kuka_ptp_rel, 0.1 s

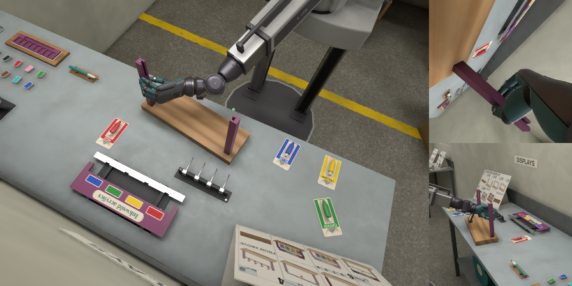R joints 17 68 80 70 44 -154, 637 -363 148, -9 -100 0, 99 -9 -8, 17, tips 15 32 122, 21 64 123, 4 63 123, -13 62 120, -28 61 108. Torso joints 699. Base. Camera 1036 84 820, -42 -19 -89, -49 87 5

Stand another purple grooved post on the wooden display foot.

PTP_REL {A1 -0.03, A2 -0.20, A3 0.9, A4 -0.18, A5 0.09, A6 0.26}
GRIP(1.8)
